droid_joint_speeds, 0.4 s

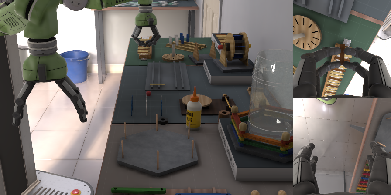R joints 30 -12 85 34 128 137 72, 462 -417 129, 0 0 -100, 89 45 0, 126, tips 18 -74 147, 18 74 147, -18 74 147, -18 -74 147. L joints 45 -29 84 45 45 -125 35, 357 467 58, 1 -1 -100, -81 -58 0, 5, tips 19 11 131, 18 -11 131, -18 -11 131, -18 11 131. Torso joints 717. Base. Camera 951 -1079 503, -33 86 -39, 93 35 -1

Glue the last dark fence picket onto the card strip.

[0.00, 0.00, 0.00, 0.00, 0.00, 0.00, 0.00, 0.00, 0.000, 0.000, 0.000, 0.000, 0.000, 0.000, 0.000, 0.000, 0.000, 0.000, 0.000, 0.000, 0.52, 0.52, -0.14, -0.46, -0.09, 0.15, 0.74, 1.00, 0.000, 0.000, 0.000, 0.000, 0.000, 0.000, 0.000, 0.000, 0.000, 0.000, 0.000, 0.000, 0.000, 0.000, 0.000, 0.000]
